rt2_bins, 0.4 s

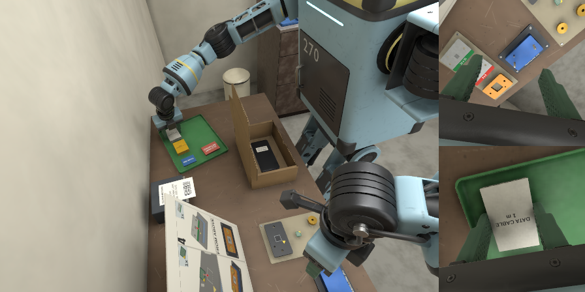R 582 -212 820, 6 -16 -98, -96 -29 -1, 50. L 279 444 1025, 0 1 -100, -86 -51 0, 70. Base. Camera 449 552 1505, -5 -67 -74, -97 20 -11

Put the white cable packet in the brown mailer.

0 124 127 150 127 131 131 162 128 128 128 128 128 128 93 128 128 128
